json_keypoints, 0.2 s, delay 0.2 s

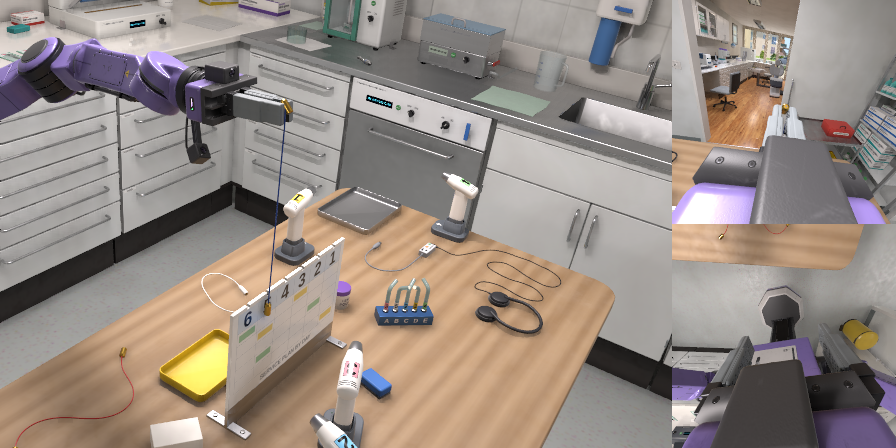R 348 -86 432, 0 0 -100, 0 -100 0, 94. L 816 109 503, 97 -24 9, -24 -97 0, 9. Camera 1126 -683 813, -23 85 -48, 94 32 12
{"right": {"points": [348.5, -85.7, 551.7, 348.5, -28.7, 431.7, 348.5, -142.7, 431.7]}, "left": {"points": [700.0, 137.1, 492.1, 812.7, 94.8, 502.6, 819.4, 122.5, 502.7]}}

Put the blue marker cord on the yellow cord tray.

{"right": {"points": [348.7, -85.5, 594.6, 348.7, -28.5, 474.6, 348.8, -142.5, 474.6]}, "left": {"points": [700.1, 137.5, 534.5, 813.9, 99.4, 545.0, 818.6, 118.9, 545.1]}}
